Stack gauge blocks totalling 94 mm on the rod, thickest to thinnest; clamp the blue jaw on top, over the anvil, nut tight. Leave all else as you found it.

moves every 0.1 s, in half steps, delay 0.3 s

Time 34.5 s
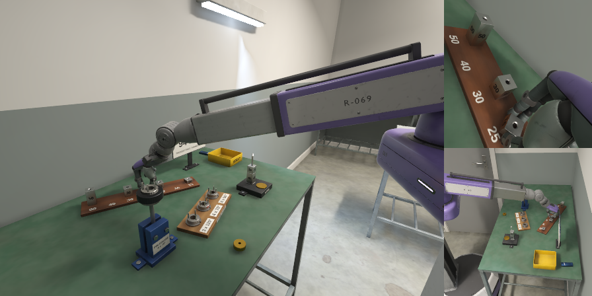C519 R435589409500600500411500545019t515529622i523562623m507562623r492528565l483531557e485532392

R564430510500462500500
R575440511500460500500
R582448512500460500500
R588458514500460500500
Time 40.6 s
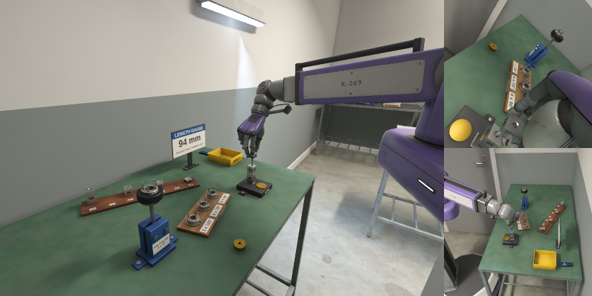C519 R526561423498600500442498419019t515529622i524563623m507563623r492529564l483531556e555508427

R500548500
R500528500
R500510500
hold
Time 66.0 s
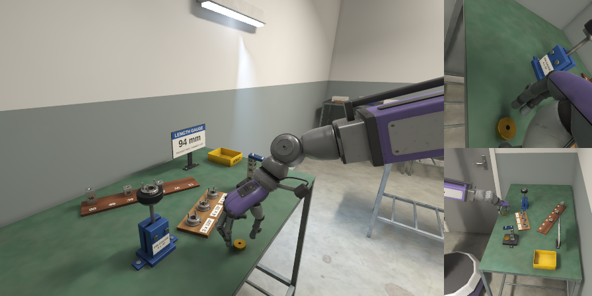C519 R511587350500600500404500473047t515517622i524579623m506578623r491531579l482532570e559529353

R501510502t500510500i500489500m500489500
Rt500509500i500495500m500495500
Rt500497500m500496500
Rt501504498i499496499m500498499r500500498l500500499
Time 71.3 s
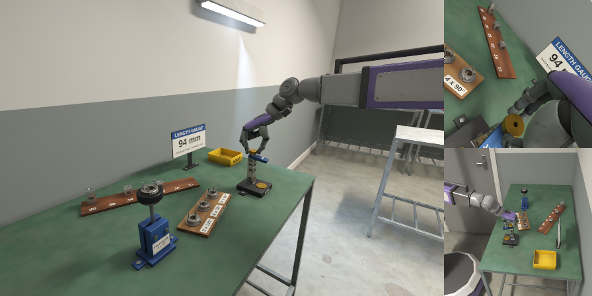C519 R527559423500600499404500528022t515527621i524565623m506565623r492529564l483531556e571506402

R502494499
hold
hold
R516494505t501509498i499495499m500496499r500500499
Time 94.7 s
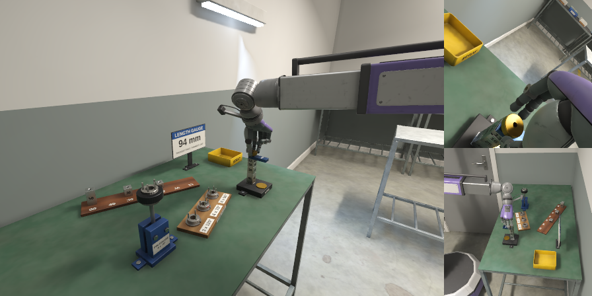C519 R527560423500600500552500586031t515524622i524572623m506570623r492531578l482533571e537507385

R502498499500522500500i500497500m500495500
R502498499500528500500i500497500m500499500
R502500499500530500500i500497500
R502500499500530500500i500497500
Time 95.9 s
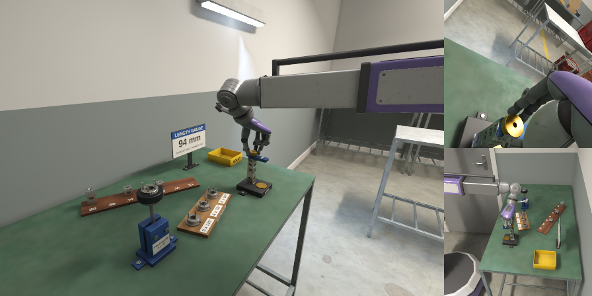C519 R527560423500600500586500551022t514527621i524564623m506564623r492531576l482532568e526507392

R502498499498528501500t508532486i497485495m499482492r500499496l501499496
R502498499500520500500t510532486r500499496l501499496
R502498499500514500500m500483492r500499496l501499496
R502498499500512500500t512531486r500499496l501500496
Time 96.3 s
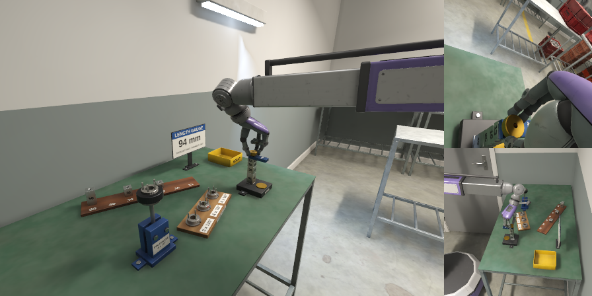C519 R527560423500600500594500534021t510527621i523563623m506564623r492530573l483531564e524507396

R502498499500510500500r500499496
R503498501500510500500i498484495r500499496l500500498
R503498501500510500500
R503498501500512500500
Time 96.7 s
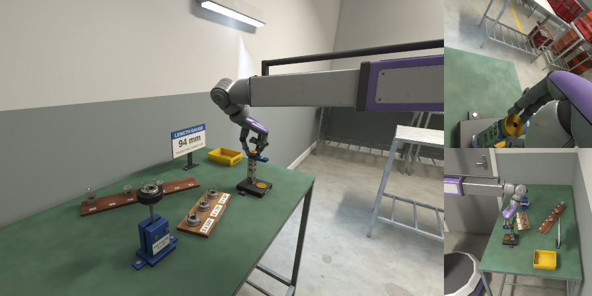C519 R527560423500600500597500524020t510528621i524563622m506563623r492528568l484530559e522507399

R503498501500512500500t514531486r500501498l500501499
R501498502500510500500
R501498502500510500500
R504498503499510503500t515531486i496484495r499501498
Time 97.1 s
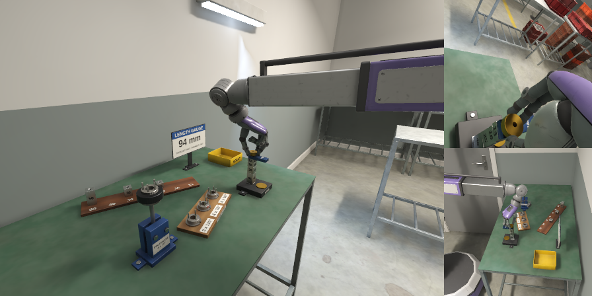C519 R527560423501600500598499517019t510528621i525563622m506563623r492528566l483530557e521507400

R504498503499510503500
R503498501500508500500
R503498501500500500500t516532485
hold
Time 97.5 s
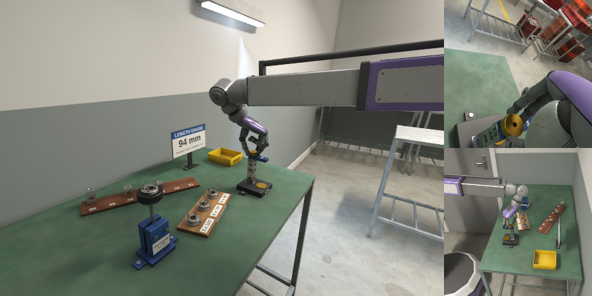C519 R527560423500600500599500511020t510528621i525563622m506563623r492529564l483531556e521507402

R502498499
hold
Rt508532485
Rt507528488i497486495m500486493r500500499
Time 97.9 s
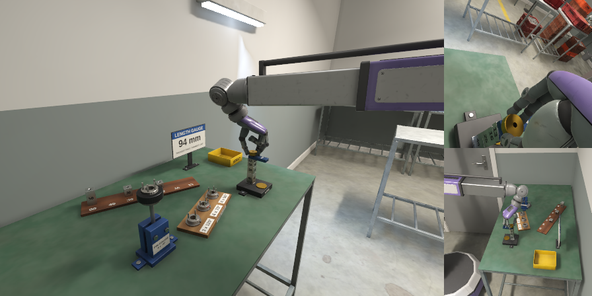C519 R527560423500600500599500512020t517527622i525563622m506563623r492529564l483531556e521507402

Rt503512497i498494499m500494498
R503496501t500499500i500501500m499500500r499500500
Rm499500500r499500500
Ri500501500m500501500r500501500
R502488499t501500500i500501500r501500500
R502476499500500500500t501499500i500503500m500503500l500500501
R502454499500488500500t500496499i500507500m500508499r500500503l500500503
R502436499500472500500t499493499i499511500m500510499l500500504
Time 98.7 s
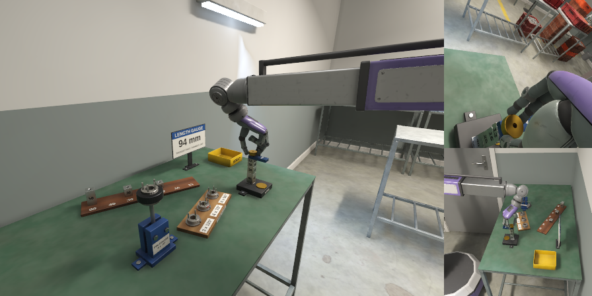C519 R527559423500600500599500511025t516525622i525565623m506565623r492529565l483531556e521506402

R504426498500464500500t499492500i499511500m501510500r499501510l500500506
R502426499500462500500t499495500r499501508l500500509
R502448499500474500500i499503500l500500505
Rt499500500r500502504l499501507
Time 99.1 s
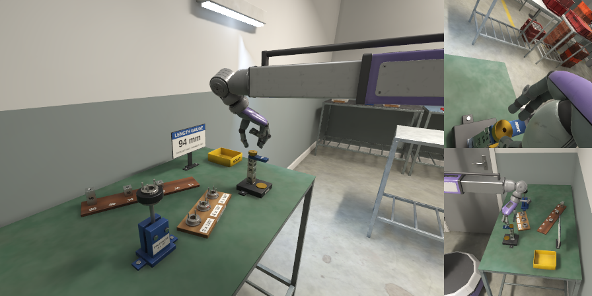C519 R527549423500600499597500523038t516520621i525573623m506573622r492529568l483531559e523496399

Rm500501500r500501503l500501505
hold
Rl500501502
hold
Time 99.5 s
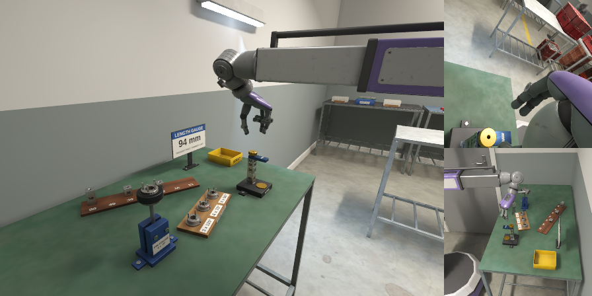C519 R527541423500600499593500538046t515517621i524578623m507577623r491531576l482531567e524491396

hold
Rl500500501
hold
R503498501500498500500
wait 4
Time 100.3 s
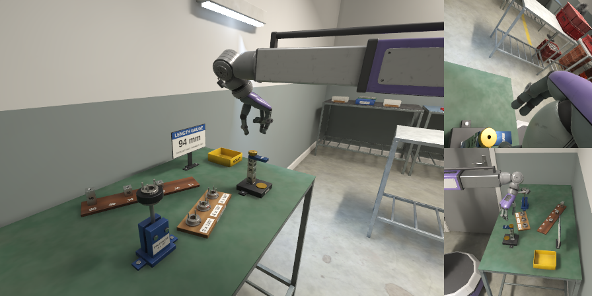C519 R527541423500600499593500538046t515517622i523578623m507578623r491531578l482532570e524491396

hold
hold
hold
hold
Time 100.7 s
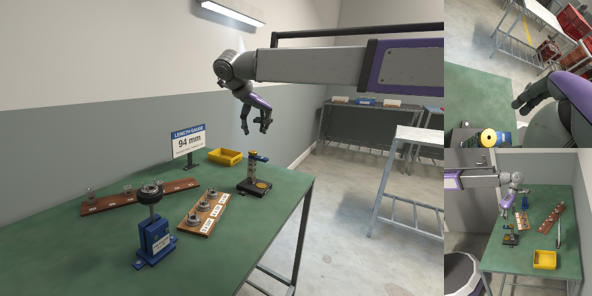C519 R528541423500600499592500538046t515517622i523578623m507578623r491531578l482532570e525491396

hold
hold
hold
hold
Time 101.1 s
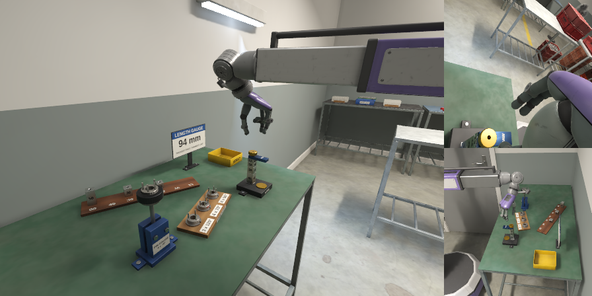C519 R528541423500600499592500538046t515517622i523578623m507578623r491531578l482532570e525491396

done
